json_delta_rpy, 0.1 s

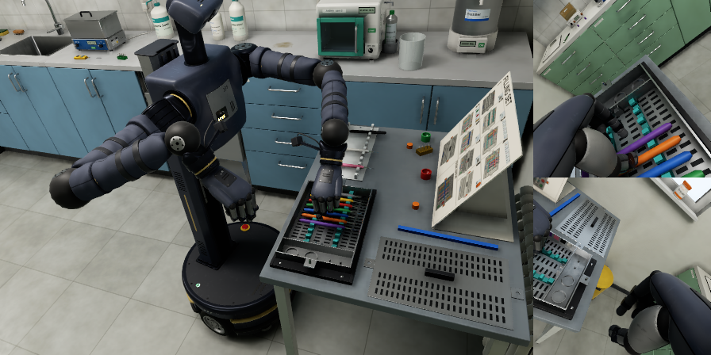R 460 -401 1083, 0 0 -100, 100 0 0, 6, tips 15 32 124, 15 61 125, 7 44 74, -10 40 66, -22 39 59. L 547 -184 934, 1 -3 -100, -18 98 -3, 13, tips 15 -25 126, 15 -62 126, 7 -44 66, -10 -41 59, -22 -41 53. Base. Camera 913 -905 1707, -47 64 -61, 85 51 -13

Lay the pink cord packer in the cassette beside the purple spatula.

{"left": {"position": {"x": -2.6, "y": 16.5, "z": 6.7}, "grip": 0.07, "middle": {"middle_x": 0.0, "middle_y": 0.0, "middle_z": 1.2}, "little": {"little_x": 0.5, "little_y": 1.5, "little_z": 2.6}}}
